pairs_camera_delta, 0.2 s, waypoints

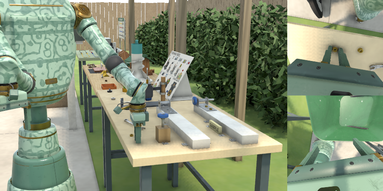R -425 111 1128, 0 97 22, -68 17 -71, 110. L -24 179 1453, 1 97 22, -17 -22 96, 22. Base. Camera 511, 0 -98 -22

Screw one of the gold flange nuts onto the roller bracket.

R: position x=+0 y=+0 z=+1 | L: position x=+0 y=-1 z=+0 grip=-12 | base forward=+0 left=+0 turn_left=+0.0
